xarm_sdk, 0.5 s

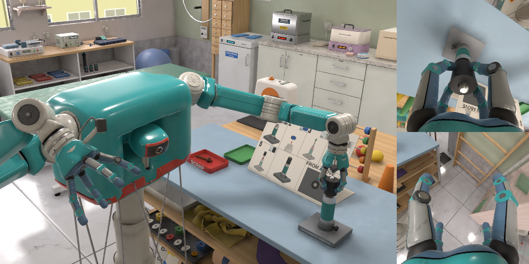R 351 -353 446, 74 20 -64, -2 -95 -31, 126, tips 0 -73 123, 72 0 123, 0 72 123, -72 0 123. L 546 394 187, 0 -1 -100, -49 -87 1, 36, tips 0 26 123, 25 0 123, 0 -24 122, -25 0 123. Base. Camera 906 -789 869, -56 73 -39, 79 61 0
right.set_servo_cartesian([350.9, -353.5, 446.2, -154.2, -44.3, -19.7])
right.set_gripper_position(850)
right.move_thumb(0.0, -72.6, 123.2)
right.move_index(72.4, 0.0, 123.3)
right.move_middle(0.0, 72.4, 123.3)
right.move_ring(-72.4, 0.0, 123.3)
left.set_servo_cartesian([545.9, 394.4, 186.6, 179.7, -0.1, -29.2])
left.set_gripper_position(246)
left.move_thumb(0.0, 25.9, 123.1)
left.move_index(24.8, 0.0, 123.0)
left.move_middle(0.0, -24.0, 122.4)
left.move_ring(-25.1, 0.0, 123.1)
base.move(0.0, 0.0, 0.0)

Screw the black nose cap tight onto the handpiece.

right.set_servo_cartesian([350.7, -353.4, 446.4, -154.2, -44.3, -19.7])
right.move_middle(0.0, 72.3, 123.3)
left.set_servo_cartesian([545.5, 394.6, 187.1, 180.1, -0.3, -96.3])
left.set_gripper_position(141)
left.move_thumb(0.0, 13.5, 118.0)
left.move_index(7.7, 0.0, 115.9)
left.move_middle(0.0, -6.7, 115.7)
left.move_ring(-7.5, 0.0, 116.0)
